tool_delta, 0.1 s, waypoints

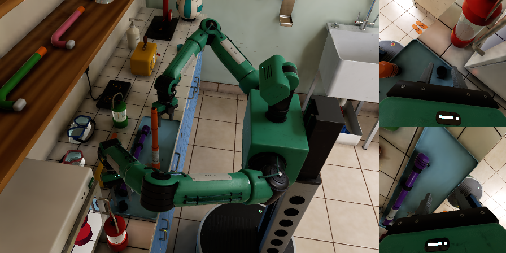R -65 1025 1114, -1 100 -1, 77 2 63, 59. L -207 1082 714, 22 81 -54, -93 1 -38, 47. Camera 2022, 3 69 73, 100 -5 0

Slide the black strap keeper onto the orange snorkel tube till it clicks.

R500500499500500500500 L497499503500500500500
